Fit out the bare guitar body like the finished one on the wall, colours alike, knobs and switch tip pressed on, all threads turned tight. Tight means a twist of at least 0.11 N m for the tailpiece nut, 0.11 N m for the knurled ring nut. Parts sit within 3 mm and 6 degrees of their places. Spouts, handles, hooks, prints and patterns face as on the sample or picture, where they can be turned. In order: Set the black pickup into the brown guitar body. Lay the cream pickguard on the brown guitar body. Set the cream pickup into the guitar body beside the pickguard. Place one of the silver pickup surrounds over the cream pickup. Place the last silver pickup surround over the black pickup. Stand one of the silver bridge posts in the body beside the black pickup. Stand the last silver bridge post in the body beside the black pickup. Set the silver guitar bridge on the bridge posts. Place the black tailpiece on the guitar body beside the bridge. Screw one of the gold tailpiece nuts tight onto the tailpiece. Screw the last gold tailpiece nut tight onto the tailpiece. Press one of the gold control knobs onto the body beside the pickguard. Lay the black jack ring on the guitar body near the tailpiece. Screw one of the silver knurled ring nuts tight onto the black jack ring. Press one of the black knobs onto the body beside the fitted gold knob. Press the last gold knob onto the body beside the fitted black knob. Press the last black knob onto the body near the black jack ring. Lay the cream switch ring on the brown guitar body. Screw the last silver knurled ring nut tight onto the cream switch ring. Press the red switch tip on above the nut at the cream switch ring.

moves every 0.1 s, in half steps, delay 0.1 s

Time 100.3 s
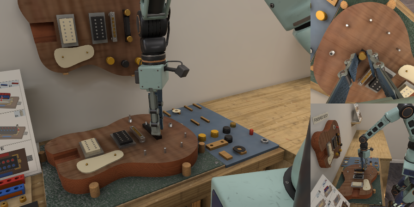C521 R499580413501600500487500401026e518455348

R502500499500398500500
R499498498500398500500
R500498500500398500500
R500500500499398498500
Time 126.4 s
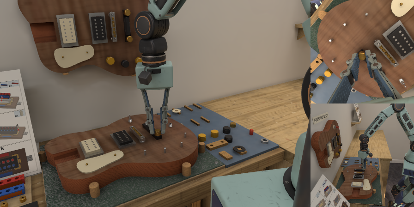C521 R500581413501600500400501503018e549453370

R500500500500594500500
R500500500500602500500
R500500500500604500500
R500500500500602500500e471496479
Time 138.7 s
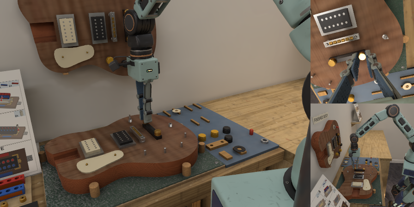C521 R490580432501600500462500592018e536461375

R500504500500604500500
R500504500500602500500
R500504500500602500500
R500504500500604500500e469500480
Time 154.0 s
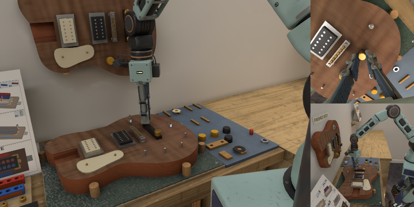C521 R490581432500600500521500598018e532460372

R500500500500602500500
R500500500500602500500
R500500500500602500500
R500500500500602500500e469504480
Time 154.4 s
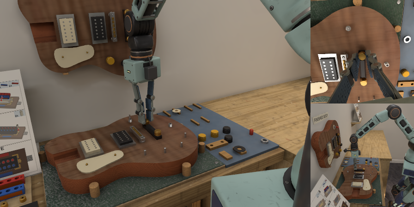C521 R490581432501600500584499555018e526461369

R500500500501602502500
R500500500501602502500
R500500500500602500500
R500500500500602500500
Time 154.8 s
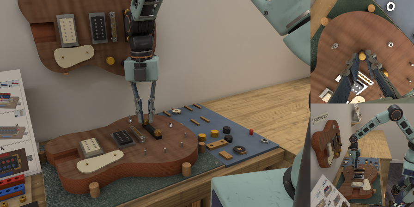C521 R490580432501600501598500480018e520462365

R500500500500604500500
R500500500500602500500
R500500500500600500500
R500500500500602500500
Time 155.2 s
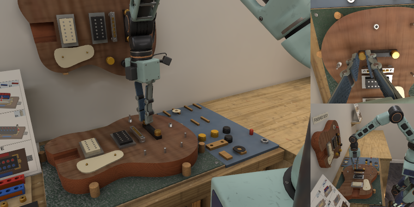C521 R490580432501600500556500417018e515463361

R500500500500604500500
R500500500500602500500e467516479
R500500500500602500500
R500500500502602499500
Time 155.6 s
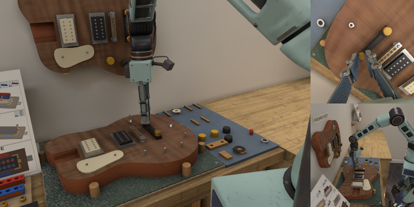C521 R490580431500600500481500402018e508466358

R500500500502580499500
R500500500500538500500
R500500500500508500500
hold
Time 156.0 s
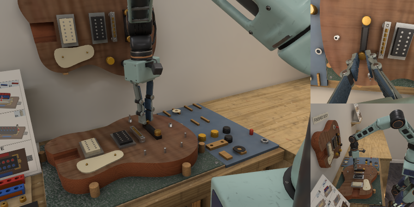C521 R490580431500600500433500426018e504469355

hold
R500500500500500500510
R500500500500500500507
hold
hold
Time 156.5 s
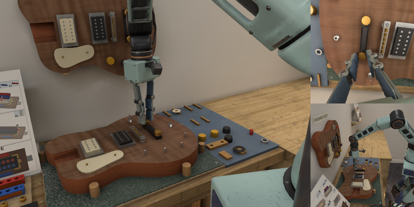C521 R490580431500600500432500426026e504469355

R500500500500476500500
R500500500500436500500
R501500502502408499500
R500498500500398500500
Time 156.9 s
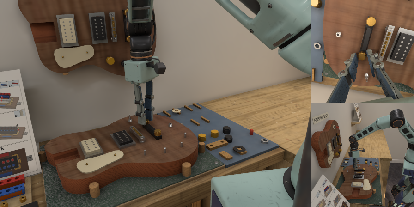C521 R490581431500600500451500413026e506468356

R501500497499396498500
R500500500500398500500
R500500500500400500500
R501498502500398500500
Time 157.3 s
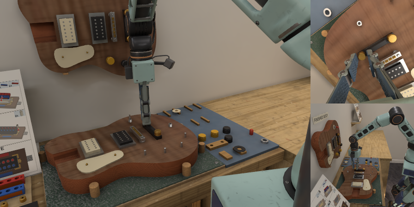C521 R490581431501600500526500403026e512464360

R500500500500396500500
R500500500500400500500
R500500500500398500500e521494513
R500500500500398500500
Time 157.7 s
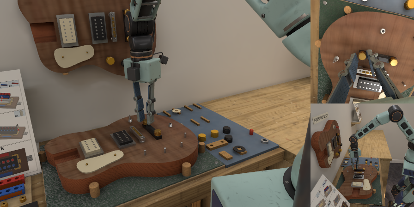C521 R490580432500600501586500449026e518462363

R500500500500398500500
R500500500499398498500
R500500500499398498500
R500500500500400500500
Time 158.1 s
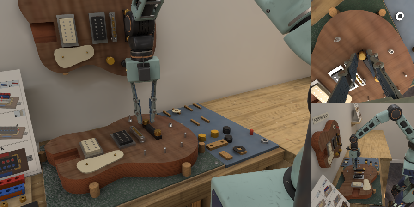C521 R490581432501600500597499525026e523461367

R500500500500398500500
R500500500500398500500
R500500500500398500500
R500500500500398500500
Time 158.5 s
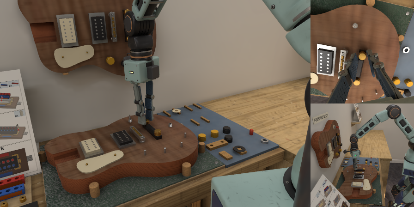C521 R490581432501600500552499585026e529460371

R500500500500396500500
R500500500500398500500
R500500500500396500500
R502500499500398500500e518504512
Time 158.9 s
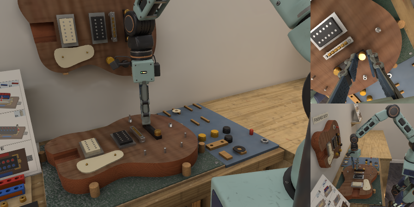C521 R490581432500600500477500597026e535461374

R500500500500398500500
R499500498500398500500
R500500500502398499500
R500500500500398500500
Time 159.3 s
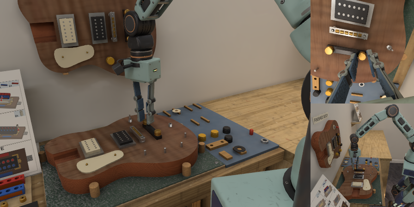C521 R490581432500600500415500553026e540462377

R500500500500422500500
R501502502500462500500
hold
hold
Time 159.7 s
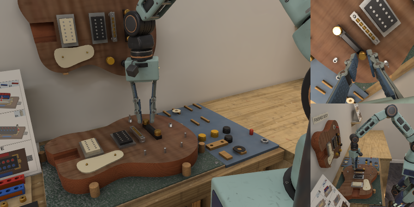C521 R490581432501600500400501501026e544463380

R500498500500502500484
hold
R500500500
hold
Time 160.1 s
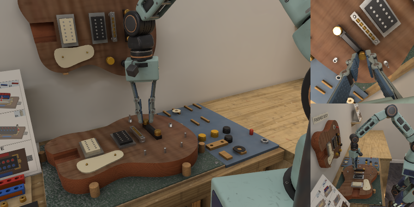C521 R490581432501600500400501501019e544463380

hold
hold
R500500500500522500500
R500502500500564500500
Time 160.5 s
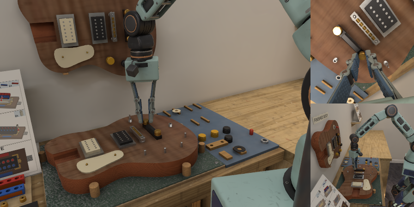C521 R490581432500600500400500503019e544463380

R500502500500592500500
R500502500500602500500
R500502500500602500500
R500502500500600500500
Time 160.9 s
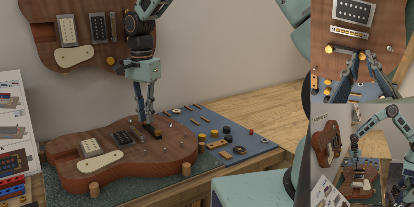C521 R490581432501600500425500566019e539462377

R500502500500602500500
R500502500500602500500
R500502500500602500500
R500502500500602500500
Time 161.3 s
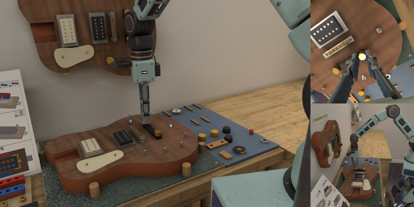C521 R490581432501600500492500600019e534461374

R500502500500602500500
R500502500500602500500
R500502500500602500500e469500480
R500502500500602500500
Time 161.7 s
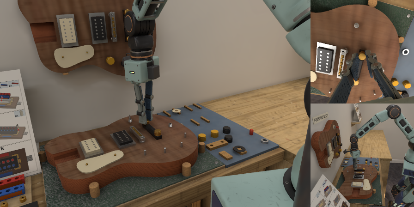C521 R490581432501600500564499577019e529461370

R500502500500604500500
R500502500500602500500
R500502500500602500500
R500502500500602500500
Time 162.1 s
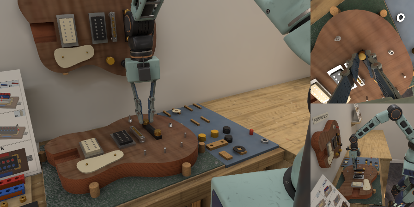C521 R490581432501600500600499509019e523461366

R500502500501602502500
R500502500501602502500
R500502500500604500500
R500502500500604500500
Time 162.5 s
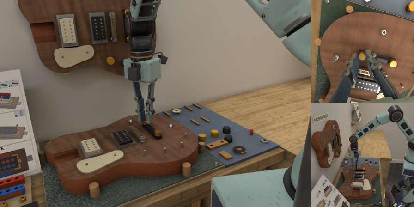C521 R490581432501600500577500436019e518462363

R500502500500602500500
R500502500500602500500e468514481
R500502500500602500500
R500502500500602500500
